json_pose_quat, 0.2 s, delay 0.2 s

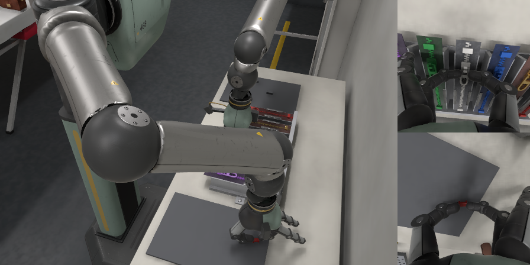R 503 -300 13, 4 2 -100, 90 43 4, 10, tips 0 -16 130, 23 102 129, 0 12 131, -23 102 129. L 383 -35 50, 0 -4 -100, -1 100 -4, 10, tips 0 17 129, 23 -91 138, 0 -11 131, -23 -91 137. Base. Camera 511 -760 761, -23 70 -67, 95 31 0
{"right": {"position": [0.503, -0.300, 0.013], "rotation": [0.010, 0.534, 0.845, 0.019], "gripper": 0.010, "thumb": [0.000, -0.016, 0.130], "index": [0.023, 0.102, 0.129], "middle": [0.000, 0.012, 0.131], "ring": [-0.023, 0.102, 0.129]}, "left": {"position": [0.383, -0.035, 0.050], "rotation": [0.001, -0.006, 1.000, -0.022], "gripper": 0.010, "thumb": [0.000, 0.017, 0.129], "index": [0.023, -0.091, 0.138], "middle": [0.000, -0.011, 0.131], "ring": [-0.023, -0.091, 0.137]}, "base": [0.000, 0.000, 0.000]}

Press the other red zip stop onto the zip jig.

{"right": {"position": [0.503, -0.300, 0.015], "gripper": 0.000, "thumb": [0.000, -0.014, 0.128], "index": [0.023, 0.097, 0.134], "middle": [0.000, 0.007, 0.128], "ring": [-0.023, 0.094, 0.137]}, "left": {"position": [0.383, -0.035, 0.049], "gripper": 0.000, "thumb": [0.000, 0.014, 0.128], "middle": [0.000, -0.009, 0.129], "ring": [-0.023, -0.092, 0.137]}}
